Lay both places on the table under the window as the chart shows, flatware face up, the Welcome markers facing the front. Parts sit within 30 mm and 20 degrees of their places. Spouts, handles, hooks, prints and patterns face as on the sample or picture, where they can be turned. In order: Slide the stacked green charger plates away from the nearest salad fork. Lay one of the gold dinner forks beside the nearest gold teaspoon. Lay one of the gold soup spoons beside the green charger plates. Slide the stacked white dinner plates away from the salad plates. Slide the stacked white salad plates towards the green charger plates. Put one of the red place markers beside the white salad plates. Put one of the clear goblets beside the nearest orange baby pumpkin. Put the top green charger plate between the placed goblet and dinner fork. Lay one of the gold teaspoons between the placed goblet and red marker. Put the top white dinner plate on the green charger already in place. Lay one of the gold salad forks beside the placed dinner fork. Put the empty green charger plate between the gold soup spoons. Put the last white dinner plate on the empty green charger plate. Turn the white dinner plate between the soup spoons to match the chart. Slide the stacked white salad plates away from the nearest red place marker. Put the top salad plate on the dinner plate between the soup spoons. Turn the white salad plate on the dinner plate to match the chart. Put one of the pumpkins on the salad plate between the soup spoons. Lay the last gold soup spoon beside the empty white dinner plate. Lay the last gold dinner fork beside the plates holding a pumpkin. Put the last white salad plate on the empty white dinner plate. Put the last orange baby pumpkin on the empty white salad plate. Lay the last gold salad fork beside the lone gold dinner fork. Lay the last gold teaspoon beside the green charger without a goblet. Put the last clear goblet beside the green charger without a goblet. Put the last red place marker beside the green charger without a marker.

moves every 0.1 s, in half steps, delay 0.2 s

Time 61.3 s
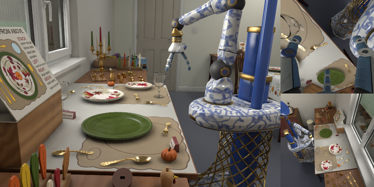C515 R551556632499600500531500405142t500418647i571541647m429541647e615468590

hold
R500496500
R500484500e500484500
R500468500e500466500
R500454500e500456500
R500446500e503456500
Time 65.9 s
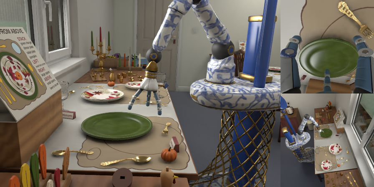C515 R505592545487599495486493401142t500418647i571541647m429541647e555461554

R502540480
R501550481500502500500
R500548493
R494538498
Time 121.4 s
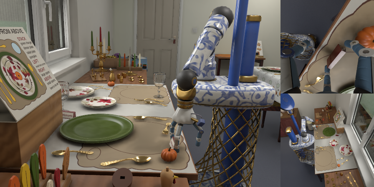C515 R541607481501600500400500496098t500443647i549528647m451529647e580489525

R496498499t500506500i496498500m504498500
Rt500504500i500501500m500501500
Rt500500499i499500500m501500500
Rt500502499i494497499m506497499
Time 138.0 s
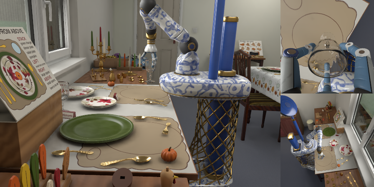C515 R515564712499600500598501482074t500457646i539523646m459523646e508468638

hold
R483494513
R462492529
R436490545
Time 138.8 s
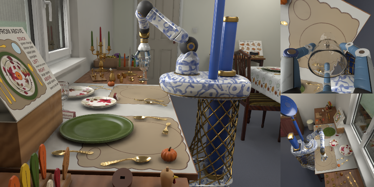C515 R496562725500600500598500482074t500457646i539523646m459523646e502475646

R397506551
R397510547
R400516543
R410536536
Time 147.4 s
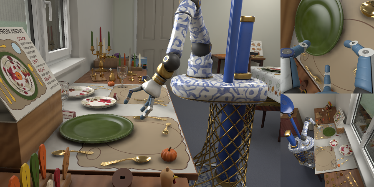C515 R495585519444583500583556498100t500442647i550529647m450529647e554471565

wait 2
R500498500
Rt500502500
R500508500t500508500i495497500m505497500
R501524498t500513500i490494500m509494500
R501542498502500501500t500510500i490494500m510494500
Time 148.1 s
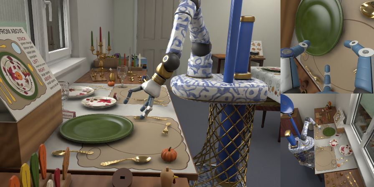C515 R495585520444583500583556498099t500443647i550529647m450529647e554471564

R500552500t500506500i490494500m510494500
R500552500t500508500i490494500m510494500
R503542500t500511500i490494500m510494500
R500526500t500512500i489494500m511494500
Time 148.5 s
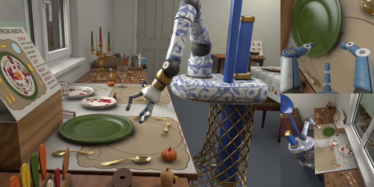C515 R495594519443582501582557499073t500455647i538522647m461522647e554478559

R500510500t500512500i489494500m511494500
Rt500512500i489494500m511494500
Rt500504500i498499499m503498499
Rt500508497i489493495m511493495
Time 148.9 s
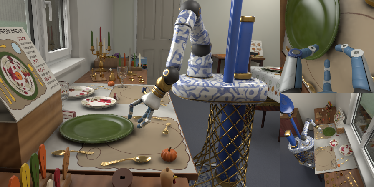C515 R495599519443582501582557499044t500470647i525515647m474515647e554480557

Rt500503500i497498500m503498500
Rt500504501m502499501
Rt500501500i499500500m501500500
Rt500512495i485491493m515491493
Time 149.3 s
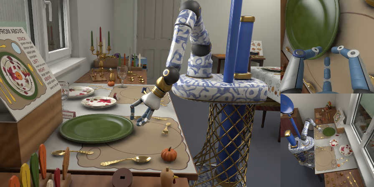C515 R495599519443582501582557499027t500478646i518511645m481511645e554480557

Rt500501500i500500501m501500500
Rt500503499i497498499m503498499
Rt500494503i507504504m493504504
Rt500484502i493496501m507496501
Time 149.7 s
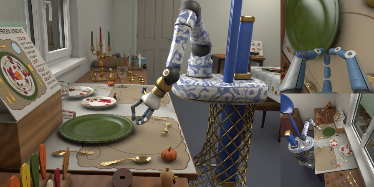C515 R495599519443582501582557499015t500483645i513508644m487508644e554480557

Rt500483502
Rt500484500m507496500
Rt500485500i495497499m505497500
Rm503498500
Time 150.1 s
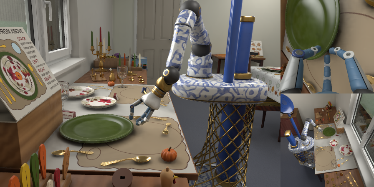C515 R495599519443582501582557499020t500468647i509505646m491505646e554480557

Rt500494500
hold
hold
hold
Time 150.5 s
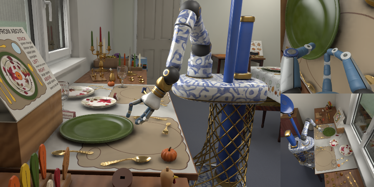C515 R495599519443582501582557499024t500455647i507503646m493503646e554480557

hold
R502518501
R502536501
R493540503
R483530503
R472516502497500500500
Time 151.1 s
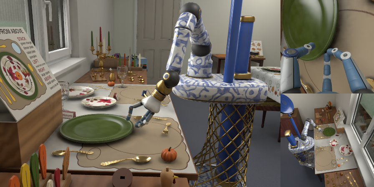C515 R495605519443582501582557499024t500455647i507503646m493503646e554484555

R467504501
R469496502i498497499
R472492502i497496498m502499499
R480492500i496494497
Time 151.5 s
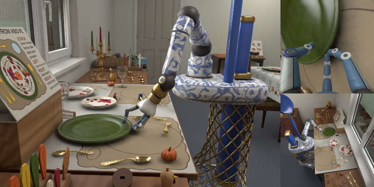C515 R489606519443582500582557498025t500455647i507505646m493504646e550487555

R484494501500500503500i495492496
R492496501500500510500i494489495m503497498
R497496500500500520500i494486493m502497498
R497496500502500528500i494483492m503497498
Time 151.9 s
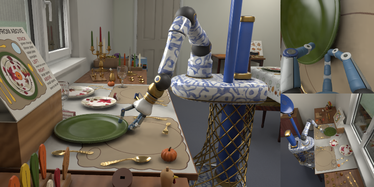C515 R487606519441581500581559498026t500455647i506506647m492506647e550488555

R497496500501500536500i493482491m503497498
R496494502501500540500i492482490
R494492501500500542500i492481490
R492490501500500537500i492482490
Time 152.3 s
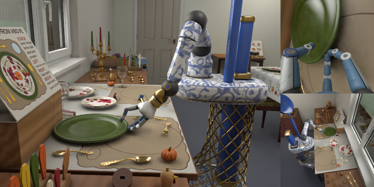C515 R487606519426567500567574499025t500455647i505506646m492505647e563494546

R490490500501500533500m503499499
R486486502500500527500i494483492
R482484502499500522500i497484494
R474482501499500514500i501487498
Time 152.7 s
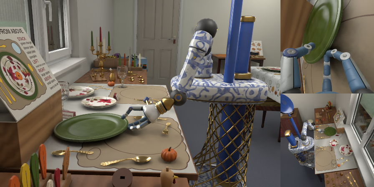C515 R487604519413549500549587499023t500455647i501502642m490504648e571502542

R469482502500500510500i506489502
R470486503i509491504
Ri512494504
R496494502i509499503
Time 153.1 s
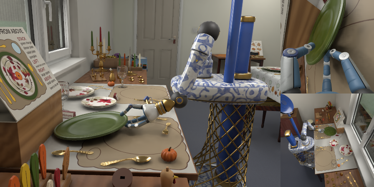C515 R483602519410543500543590499024t500455647i506499646m492504647e571503541

Ri504499499
R499496502i499500498m501498499
R504504501500500497500i496499497m500496498
R512512501499500494500m500492497
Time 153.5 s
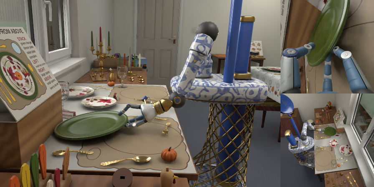C515 R483602519410543500543590499029t500455647i513506649m495506646e571504541

R514514501499500494500i497498498m500489496
R514510501500500493500i498498498m502486494
R510504500500500493500i498499498m504484493
R507502500499500494500
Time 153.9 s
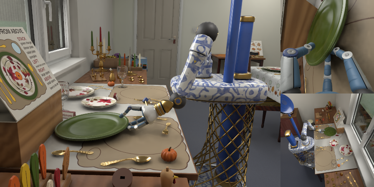C515 R485605519412547500547588499028t500455647i510506647m493504646e571504541

R507500500499500494500m504500500
R507500500500500493500m506504501
R507500500500500493500m507505500
R507500500499500494500i499498499m507498497
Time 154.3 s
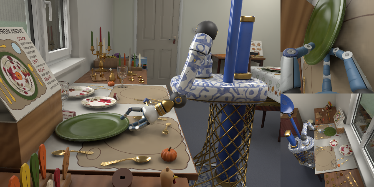C515 R487606519414552500552586499030t500455647i510509647m494508648e570502542

R510498500499500494500i497497498m505492495
R510498500500500493500i497497497m500487496
R512496501500500490500i497498497m498487496
R510496503500500490500m497487496
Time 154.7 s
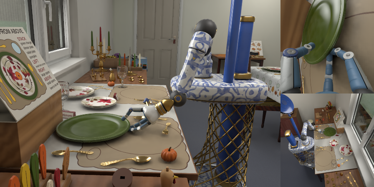C515 R488607519417555500555583499029t500455647i510510647m497508646e569500542

R512496501500500490500i499500499m498487496
R512494501501502488500m500488495
R509492501500502480500m501502500
R509486501500500473500m502507502
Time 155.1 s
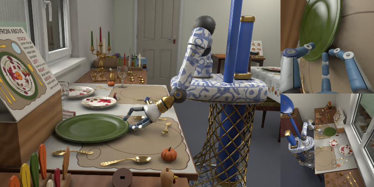C515 R490606519421561500561579498028t500455647i508508644m492494643e568496544

R506482502501500468500m502508503
R506480502499500467500m501505502
R504482501498500472500
R503486500499500477500
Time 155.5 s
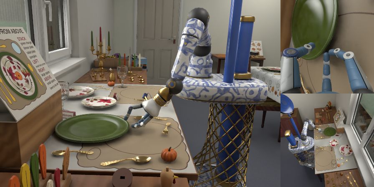C515 R492603519435576501576565498026t500455647i508508644m495502645e559486551

R501494498m500501500
hold
R503500500
hold
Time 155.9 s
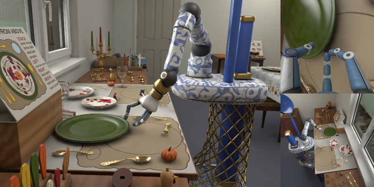C515 R493602519443582500582557498026t500455647i508508645m494503645e553483556

Ri510502502m493505500
Ri511503502m493504500
Ri511504502m493504500
Ri508504501m491505501
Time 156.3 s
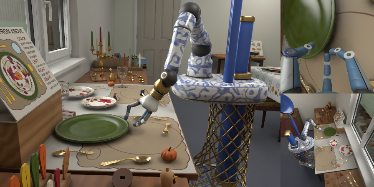C515 R493602519443582500582557498034t500455647i515510646m490506645e553483556

Rm491505501
Rm491505501
hold
hold
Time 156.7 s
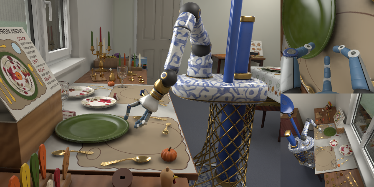C515 R493602519443582500582557498047t500455647i523513647m481511646e553483556

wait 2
Ri493496501m507496501
hold
Ri493496501m507496501
Ri491494499m509495499
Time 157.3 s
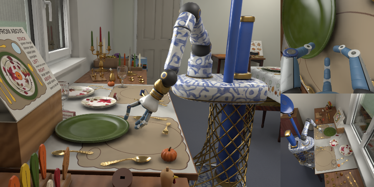C515 R493602519443582500582557498045t500455647i520512648m480511647e553483556

Ri490494498m510495498
Ri490494497m509495498
hold
hold
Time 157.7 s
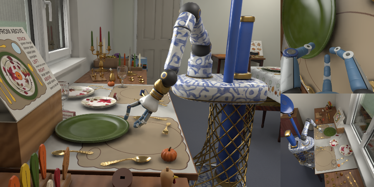C515 R493602519443582500582557498029t500455647i510506647m491506647e553483556

hold
R493510507
R485518511
R480516510
R481506506
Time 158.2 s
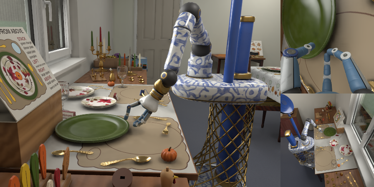C515 R492603520443582500582557498024t500455647i507503646m493504646e553484555

R482500502
R482500502
R483500500
R484498501500498503500i498497499
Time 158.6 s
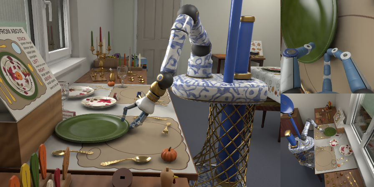C515 R488605521443582500582557498025t500455647i507505646m493504646e550485556

R489500502500498510500i497495498
R494500501500500517500i496492496m502497498
R497500500500502527500i495488495
R497500500501502536500i495485494m502497498e577538452
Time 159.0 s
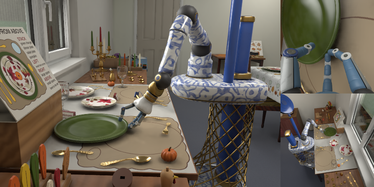C515 R487605521440580500580560499026t500455647i506507646m493506647e553487553

R496496502501500540500i495483493
R494494501501500540500i494483492
R492492501500500537500i494483492
R490490500501500533500i495484492
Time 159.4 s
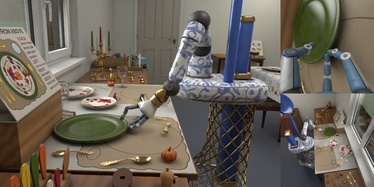C515 R487605521424565500564576499024t500455647i505504645m492504646e568495545

R484486501500500527500i497486495
R482484502499500522500i502490499
R474484501499500514500i508496504
R472482502500500510500i514504508
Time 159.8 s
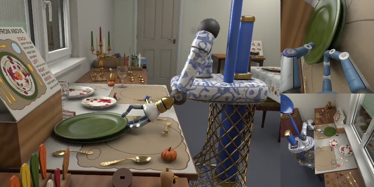C515 R487603520412548500548588499024t500455647i498495639m491505647e574502541

R483488503i514510508
Ri512514507
Ri507511504
Ri498505500m502495499
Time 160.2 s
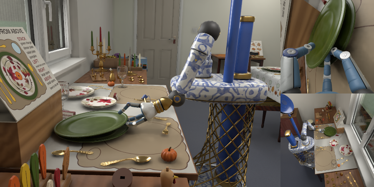C515 R483600521410543500543590499027t500455647i511505648m494505646e573503541

Ri492496496m502489497
Ri491492495m504483495
R490492500t500512500i516505497m476509499
R477482501t500507500i524511499m465517498
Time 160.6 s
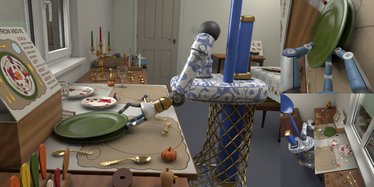C515 R483600521410543500543590499029t500455647i510510648m494507647e573503541

R467478501500500503500t500498500i527514500m461521496
R464480501t500492500i522510499m466516493
R467486501i517505498m477510494
R472492502500500503500m486505497
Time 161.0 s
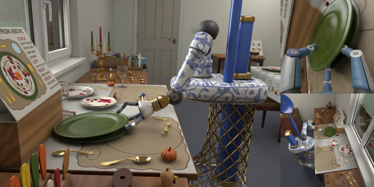C515 R477597521409542501542591499076t500457647i536526647m456526643e571502542

R476496502m496501500
R477498501500498503500i501493500m502498503
R480498500i498491501m511494505
R484498501i496489501m515493505
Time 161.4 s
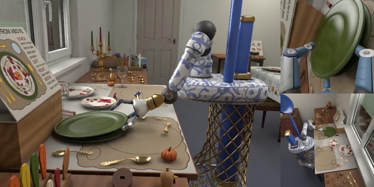C515 R473596521409541501541591499095t500455647i547532645m443531641e568503542

R489498502i494488501m514493504
Ri494488500m512493502
Ri493488500m510494501
R497498500i493489500m508494500
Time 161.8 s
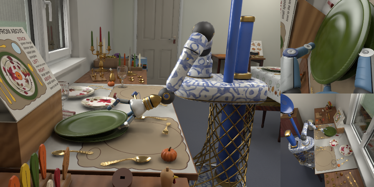C515 R470596521409540500540591499081t500455647i544526646m458526647e567504542

Ri493490500m506495500
Rm504495500
Rt500502500i495491500
Rt500516501
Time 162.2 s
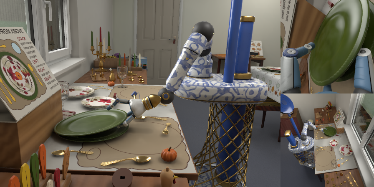C515 R470596521409541500541591499074t500455647i540522646m463523647e567504542

Rt500513502i498492500m501497500
Rt500523495
Rt500528488i500493500
Rt500527486m500497500
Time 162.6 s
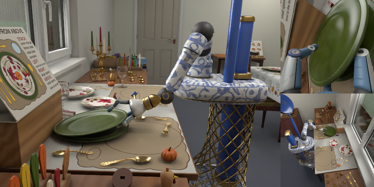C515 R470596521409541500541591499063t500468648i538521647m464521647e567504542

Rt500522488
Rt500517489m499497500
Rt500515490i499493499
Rt500514490
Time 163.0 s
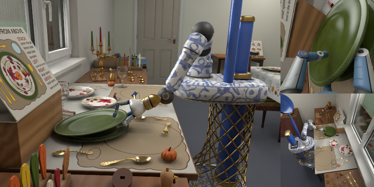C515 R470596521409541500541591499042t500501633i539521647m464521647e567503542

hold
Rt500515482
R500496500500500503500t500516484
hold
